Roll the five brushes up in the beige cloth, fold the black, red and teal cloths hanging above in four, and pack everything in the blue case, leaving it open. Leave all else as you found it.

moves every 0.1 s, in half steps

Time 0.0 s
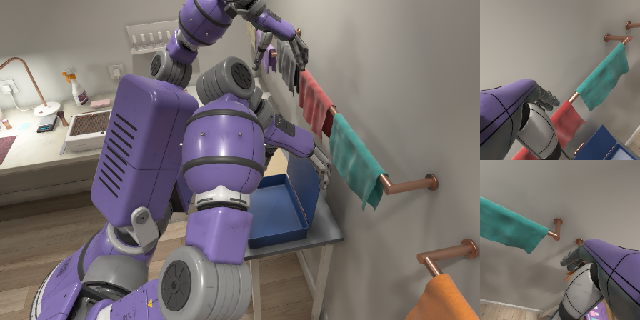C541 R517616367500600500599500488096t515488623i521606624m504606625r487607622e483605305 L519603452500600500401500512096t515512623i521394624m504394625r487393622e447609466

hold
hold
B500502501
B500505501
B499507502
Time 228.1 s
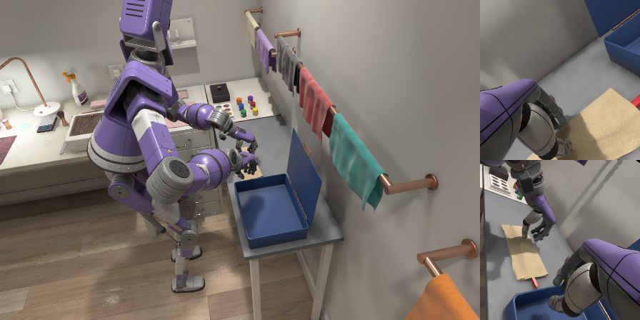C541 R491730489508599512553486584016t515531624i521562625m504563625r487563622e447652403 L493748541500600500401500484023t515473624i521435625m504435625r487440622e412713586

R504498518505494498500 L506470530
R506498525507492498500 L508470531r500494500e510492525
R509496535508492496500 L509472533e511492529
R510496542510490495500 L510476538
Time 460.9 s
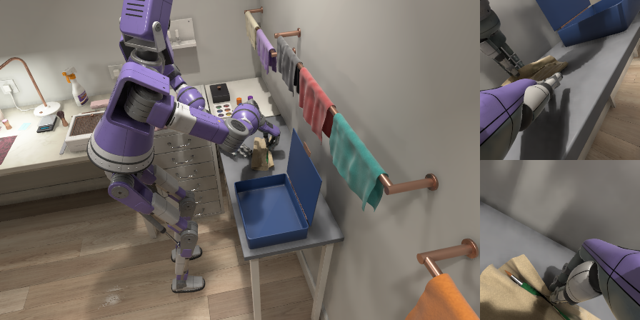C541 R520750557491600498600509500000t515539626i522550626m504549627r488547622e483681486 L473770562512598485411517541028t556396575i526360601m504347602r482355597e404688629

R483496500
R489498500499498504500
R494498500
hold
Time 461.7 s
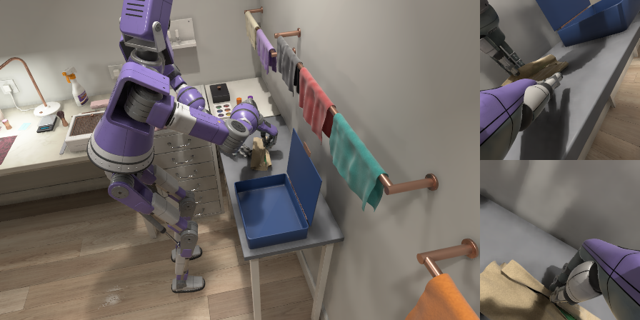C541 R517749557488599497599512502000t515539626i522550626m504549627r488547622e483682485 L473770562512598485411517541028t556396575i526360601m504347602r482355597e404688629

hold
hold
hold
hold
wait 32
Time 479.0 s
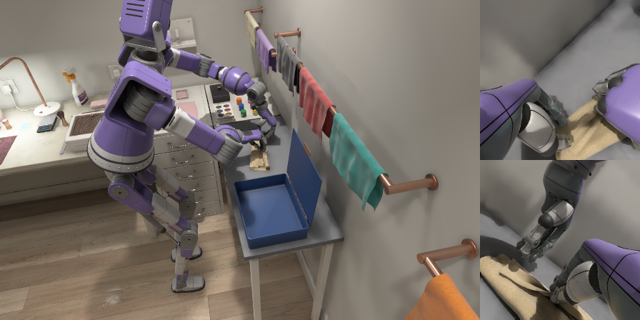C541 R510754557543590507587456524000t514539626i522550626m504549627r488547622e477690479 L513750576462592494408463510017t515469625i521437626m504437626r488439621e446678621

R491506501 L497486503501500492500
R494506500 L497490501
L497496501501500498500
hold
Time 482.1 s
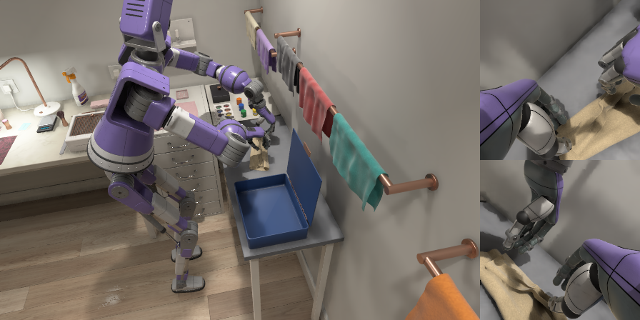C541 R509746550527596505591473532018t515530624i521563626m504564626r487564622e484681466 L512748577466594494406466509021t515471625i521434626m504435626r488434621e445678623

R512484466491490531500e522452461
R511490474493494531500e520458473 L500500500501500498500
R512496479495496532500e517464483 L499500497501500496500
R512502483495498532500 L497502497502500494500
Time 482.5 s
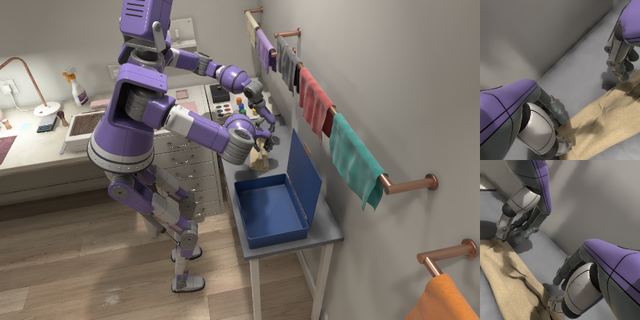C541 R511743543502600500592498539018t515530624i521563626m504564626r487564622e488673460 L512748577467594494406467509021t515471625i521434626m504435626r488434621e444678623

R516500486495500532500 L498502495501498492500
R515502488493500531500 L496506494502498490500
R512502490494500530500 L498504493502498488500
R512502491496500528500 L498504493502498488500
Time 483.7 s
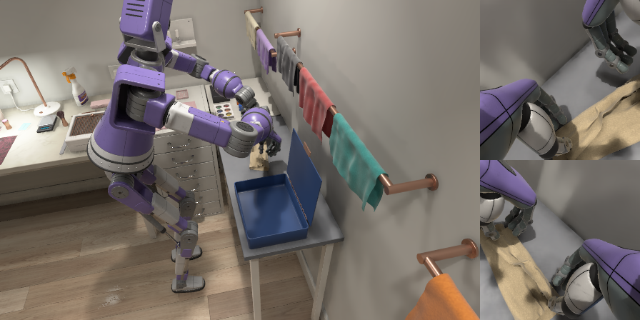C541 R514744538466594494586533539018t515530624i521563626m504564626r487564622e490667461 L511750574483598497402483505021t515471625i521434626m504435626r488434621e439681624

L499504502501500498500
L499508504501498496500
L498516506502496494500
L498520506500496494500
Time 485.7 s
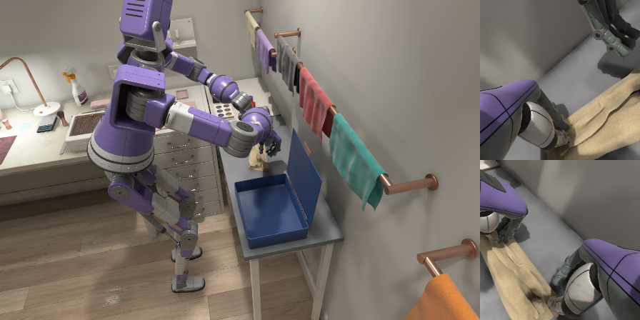C541 R514744538466594494586533539018t515530624i521563626m504564626r487564622e490667461 L510757575488599497401488502000t515462625i521448626m504447626r488444622e436684624

L496500501t500493499m500506499r500505500
L496500499t501492499m500505499r500505500
L496500501t501494498i499504499m501502499r500506500
L496500501t501490497i499507498m501502499
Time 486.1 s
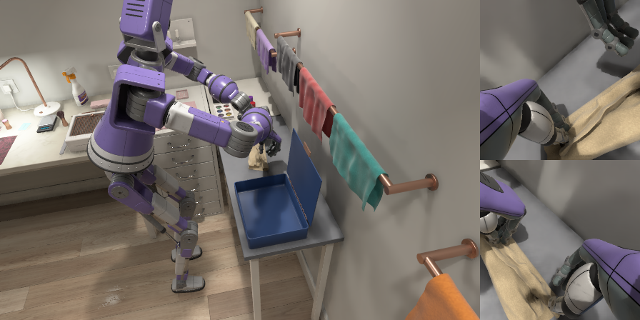C541 R514744538466594494586533539018t515530624i521563626m504564626r487564622e490667461 L509757575488599497401488502000t514461626i521449626m504451626r487451622e435684624

L496500501
hold
L500500500
hold
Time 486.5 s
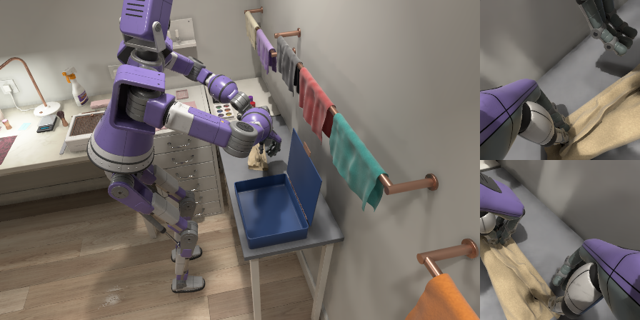C541 R514744538466594494586533539018t515530624i521563626m504564626r487564622e490667461 L509757575488599497401488502000t514461626i521448626m504451626r487453622e435684624

hold
hold
hold
hold
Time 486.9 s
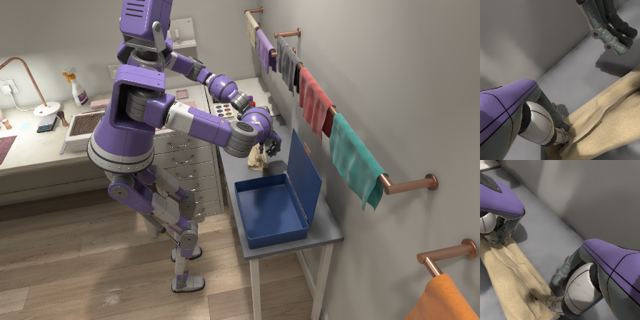C541 R514744538466594494586533539018t515530624i521563626m504564626r487564622e490667461 L509757575488599497401488502000t514461626i521448626m504451626r487453622e435684624

L498498499
hold
L497494501
L497492501
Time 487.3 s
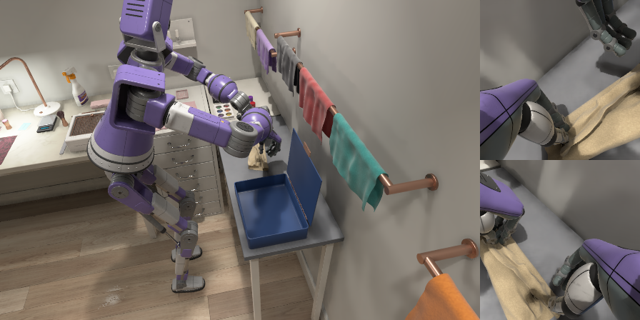C541 R514744538466594494586533539018t515530624i521563626m504564626r487564622e490667461 L508756575488599497401488502000t514461626i521448626m504451625r487453622e435684624

L496488501
L496488499
L496488499
L496490499e502490505
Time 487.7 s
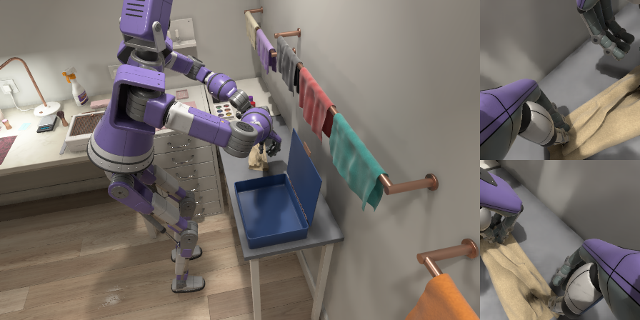C541 R514744538466594494586533539018t515530624i521563626m504564626r487564622e490667461 L507753575488599497401488502000t514461626i521448626m504451625r487453622e434683625

L497492501
hold
L498500499
hold
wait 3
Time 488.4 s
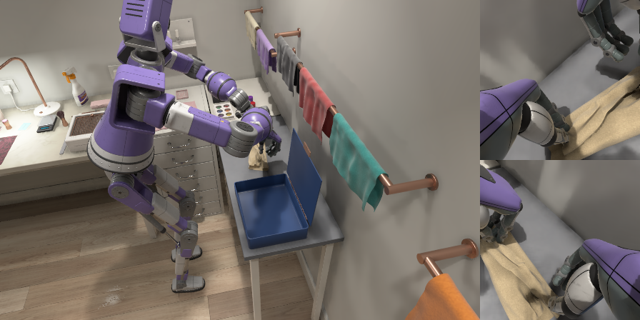C541 R514744538466594494586533539018t515530624i521563626m504564626r487564622e490667462 L507753575488599497401488502000t514461626i521448626m504451625r487453622e434682626

hold
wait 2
L499498502501500498500
L497496501501502498500
L493494502501504498500
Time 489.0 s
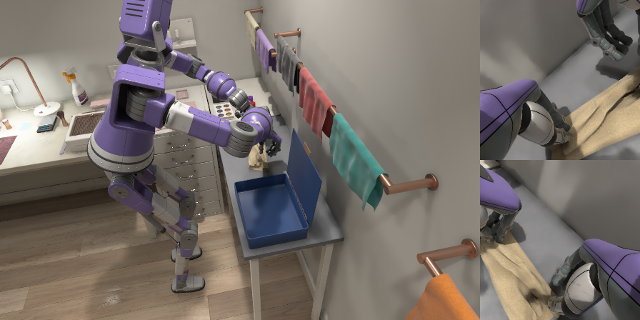C541 R514744538466594494586533539018t515530624i521563626m504564626r487564622e490667462 L507752575488599498401488503000t514461626i521448626m504451625r487453622e434682626

L490490503501504496500
L488488504499506496500
L489488502499506496500
L489490502499506496500m500502499
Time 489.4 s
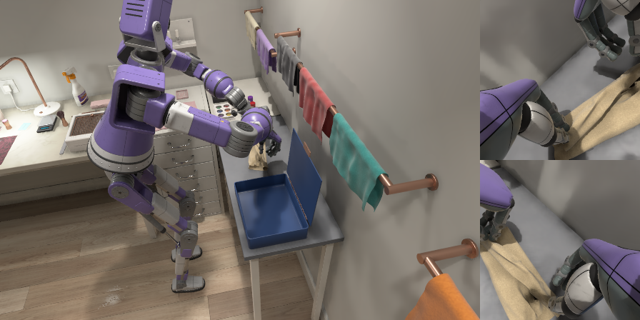C541 R514744538466594494586533539018t515530624i521563626m504564626r487564622e490667462 L504750576491600498401491506000t514460626i521448626m504451625r487453622e431680629

L489492502499506496500
L486496503500508494500
L483500505501508492500
L482504502501508492500
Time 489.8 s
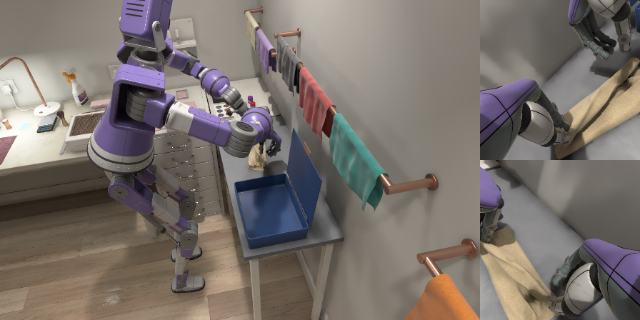C541 R514744538466594494586533539018t515530624i521563626m504564626r487564622e490667462 L502749577495600499401496511000t514460625i521448626m504451625r487453622e428679631

L483504505501508492500
L489504502
L493504502501504496500
L497502501501502498500
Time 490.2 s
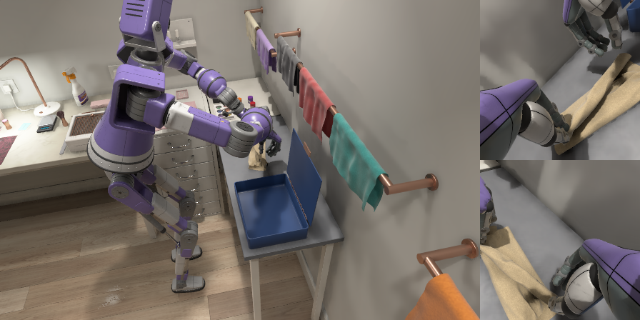C541 R514744538466594494586533539018t515530624i521563626m504564626r487564622e490667462 L500750577500600500401500515000t514460625i521448626m504451625r487453622e425679632

hold
hold
hold
hold
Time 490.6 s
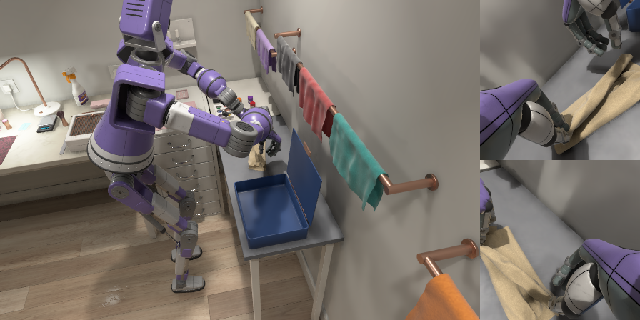C541 R514744538466594494586533538018t515530624i521563626m504564626r487564622e490667462 L500750577500600500401500516000t514460625i521448626m504451625r487453622e425679633

hold
hold
hold
hold
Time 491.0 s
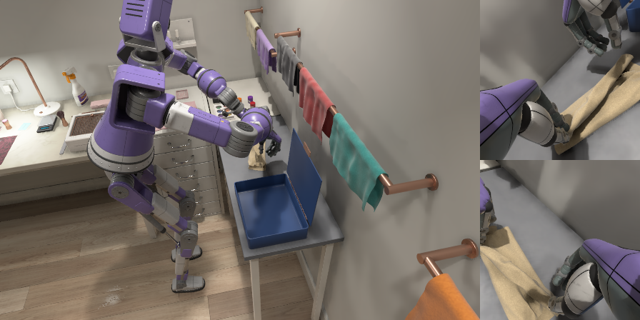C541 R514744538466594494586533539018t515530624i521563626m504564626r487564622e490667462 L500750577500600500401500515000t514460625i521448626m504451625r487453622e425679633

hold
hold
hold
hold
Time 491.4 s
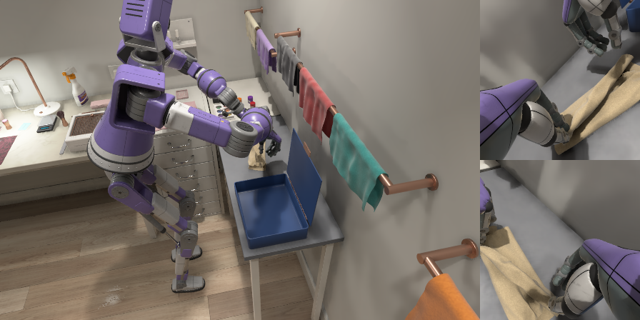C541 R514744538466594494586533539018t515530624i521563626m504564626r487564622e490667462 L500750577500600500401500515000t514460625i521448626m504451625r487453622e425679633

hold
hold
hold
hold
hold
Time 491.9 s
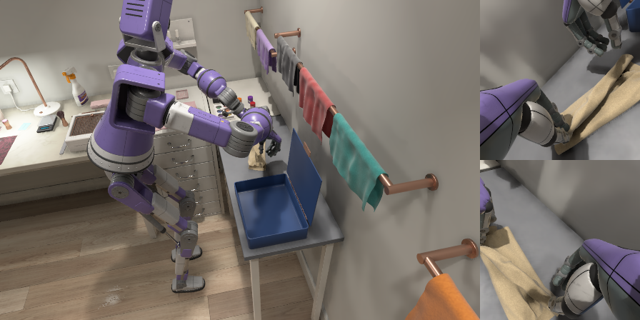C541 R514744538466594494586533539018t515530624i521563626m504564626r487564622e490667462 L500750577500600500401500515000t514460625i521448626m504451625r487453622e425679633

hold
hold
hold
hold
hold
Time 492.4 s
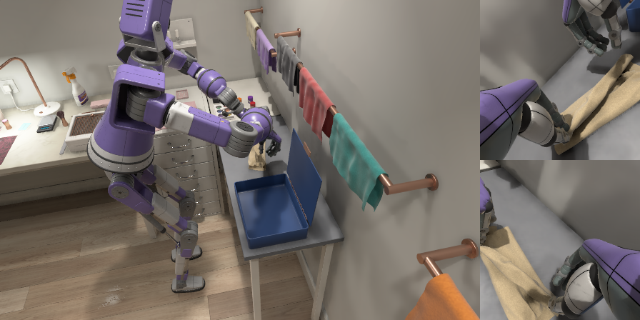C541 R514744538466594494586533539018t515530624i521563626m504564626r487564622e490667462 L500750577500600500401500515000t514460625i521448626m504451625r487453622e425679633

hold
hold
hold
hold
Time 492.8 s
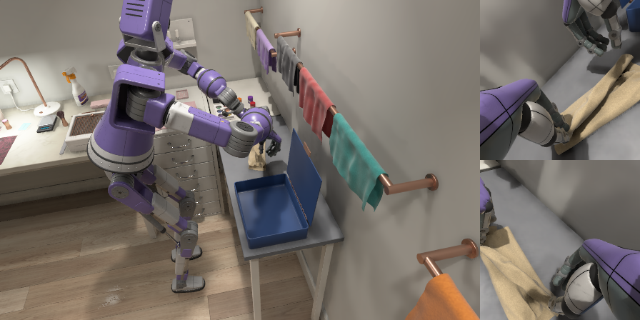C541 R514744538466594494586533539018t515530624i521563626m504564626r487564622e490667462 L500750577500600500401500515000t514460625i521448626m504451625r487453622e425679633

hold
hold
hold
hold
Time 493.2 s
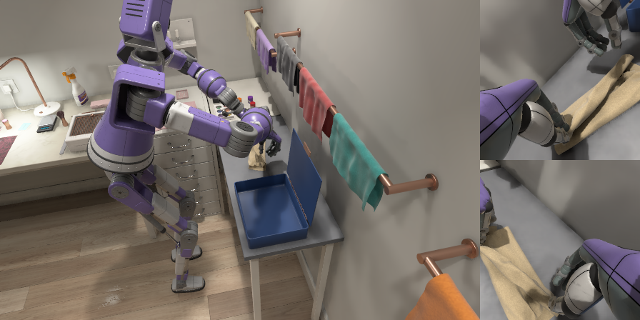C541 R514744538466594494586533539018t515530624i521563626m504564626r487564622e490667462 L500750577500600500401500515000t514460625i521448626m504451625r487453622e425679633

hold
hold
hold
hold
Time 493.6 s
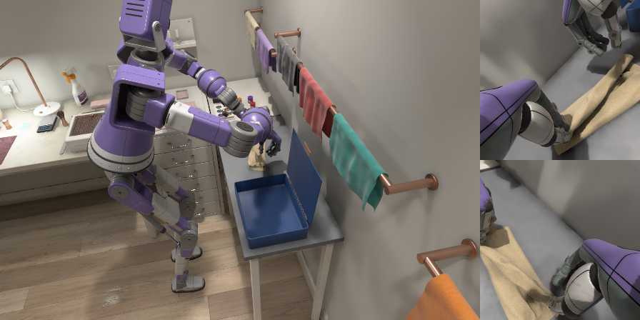C541 R514744538466594494586533539018t515530624i521563626m504564626r487564622e490667462 L500750577500600500401500515000t514460625i521448626m504451625r487453622e425679633

hold
hold
hold
hold
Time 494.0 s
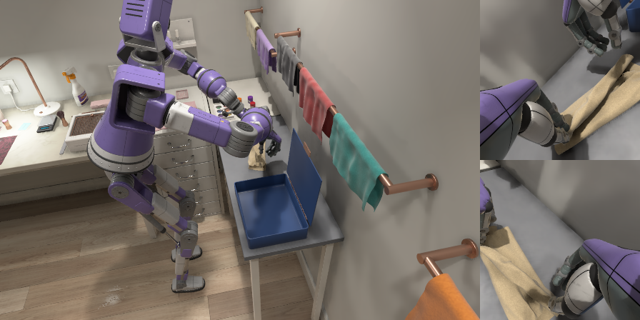C541 R514744538466594494586533539018t515530624i521563626m504564626r487564622e490667462 L500750577500600500401500515000t514460625i521448626m504451625r487453622e425679633

hold
hold
hold
hold
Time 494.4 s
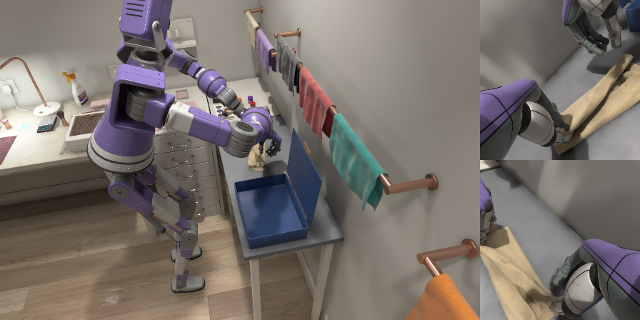C541 R514744538466594494586533539018t515530624i521563626m504564626r487564622e490667462 L500750577500600500401500515000t514460625i521448626m504451625r487453622e425679633

hold
hold
hold
hold
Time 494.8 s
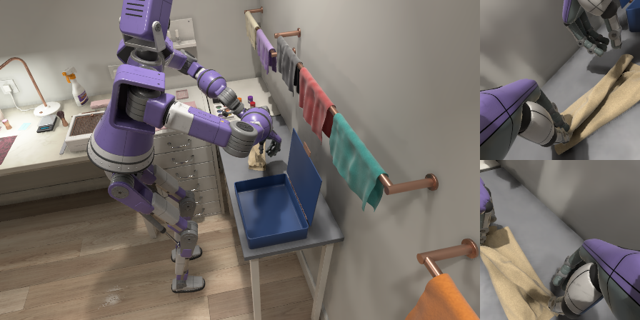C541 R514744538466594494586533539018t515530624i521563626m504564626r487564622e490667462 L500750577500600500401500515000t514460625i521448626m504451625r487453622e425679633

hold
hold
hold
hold
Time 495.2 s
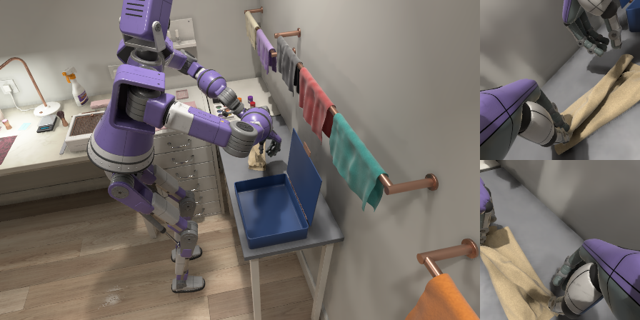C541 R514744538466594494586533539018t515530624i521563626m504564626r487564622e490667462 L500750577500600500401500515000t514460625i521448626m504451625r487453622e425679633

hold
hold
hold
hold
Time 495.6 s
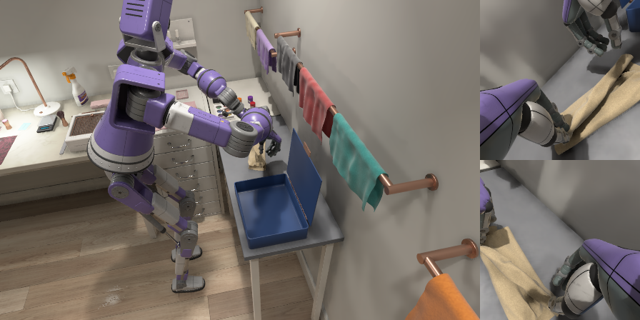C541 R514744538466594494586533539018t515530624i521563626m504564626r487564622e490667462 L500750577500600500401500515000t514460625i521448626m504451625r487453622e425679633

hold
hold
hold
hold
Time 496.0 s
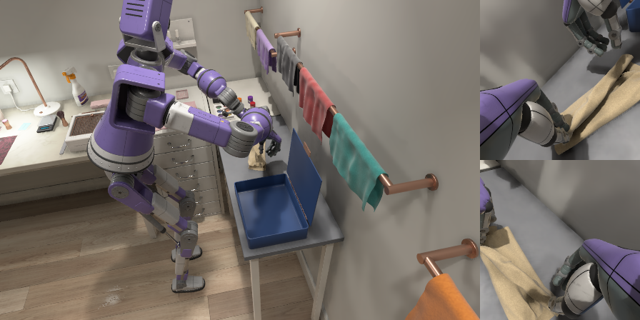C541 R514744538466594494586533539018t515530624i521563626m504564626r487564622e490667462 L500750577500600500401500515000t514460625i521448626m504451625r487453622e425679633

hold
hold
hold
hold
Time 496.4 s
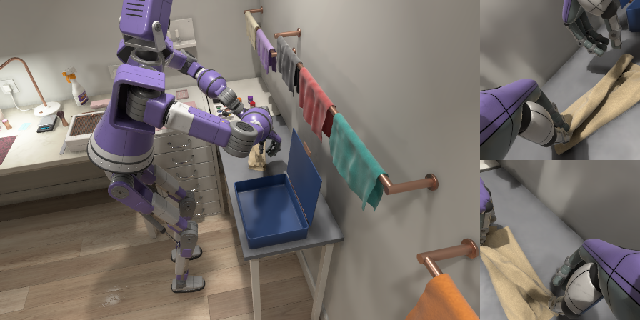C541 R514744538466594494586533539018t515530624i521563626m504564626r487564622e490667462 L500750577500600500401500515000t514460625i521448626m504451625r487453622e425679633

hold
hold
hold
hold
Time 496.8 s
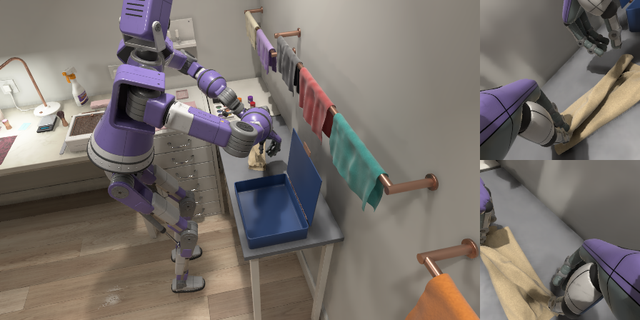C541 R514744538466594494586533539018t515530624i521563626m504564626r487564622e490667462 L500750577500600500401500515000t514460625i521448626m504451625r487453622e425679633

hold
hold
hold
hold
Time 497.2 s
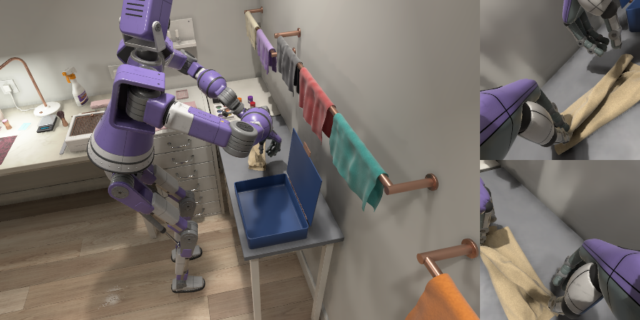C541 R514744538466594494586533539018t515530624i521563626m504564626r487564622e490667462 L500750577500600500401500515000t514460625i521448626m504451625r487453622e425679633

hold
hold
hold
hold
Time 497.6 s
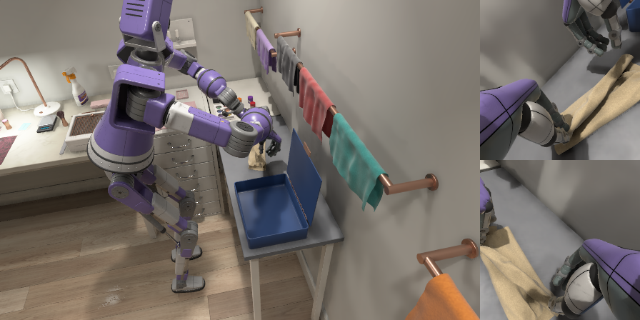C541 R514744538466594494586533539018t515530624i521563626m504564626r487564622e490667462 L500750577500600500401500515000t514460625i521448626m504451625r487453622e425679633

hold
hold
R499502502499502502500
R501502504496504505500
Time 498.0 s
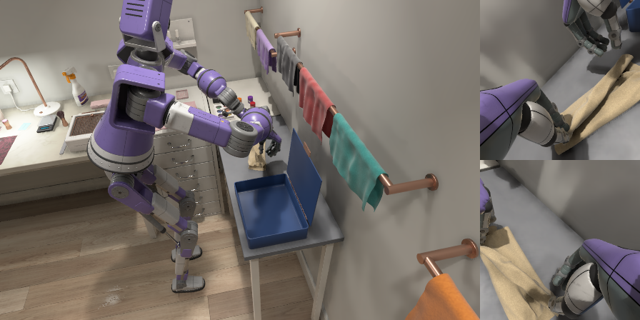C541 R514744538466594494586534538018t515530624i521563626m504564626r487564622e490667462 L500750577500600500401500515000t514460625i521448626m504451625r487453622e425679633

R501506509494506511500
R503508514493510514500
R504512518489514519500
R505512521486516521500
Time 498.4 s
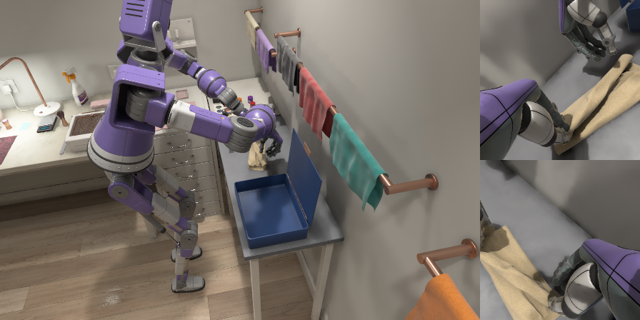C541 R514746541456590492585544530018t515530624i521563626m504564626r487564622e491668469 L500750577500600500401500515000t514460625i521448626m504451625r487453622e425679632

R503512522486516521500
R501514522486516521500
R498514516489514517500
R497514514493510514500
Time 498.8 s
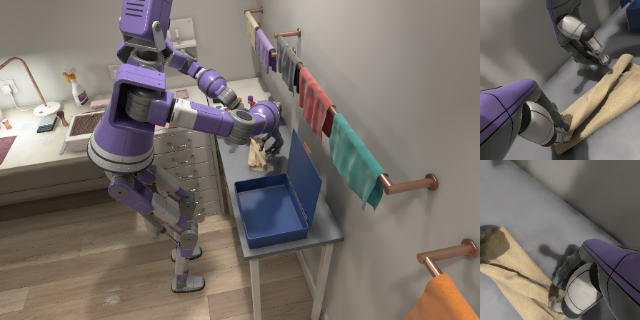C541 R514748545442581490579559515018t515530624i521563626m504564626r487564622e490670481 L500750577500600500401500515000t514460625i521448626m504451625r487453622e425679632

R494514506495506507500
R490516503497504503500e498502512
R488516498
R490514498500500500500
